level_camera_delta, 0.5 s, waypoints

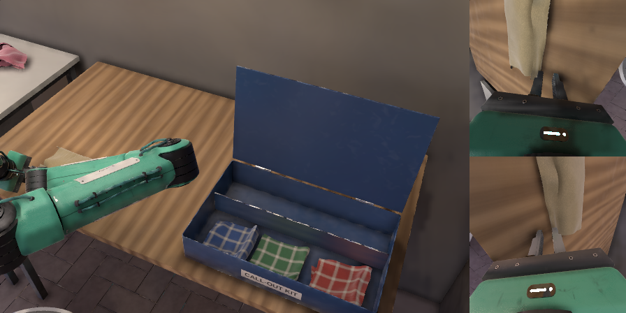R -436 1016 901, 26 79 56, 33 -62 71, 20. L -613 1019 970, 25 79 55, -34 61 -72, 20. Base. Camera 1041, 0 69 72, 100 -1 0

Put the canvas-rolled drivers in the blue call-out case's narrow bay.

R494475488481501509513 L496474490481499508513 B500500500
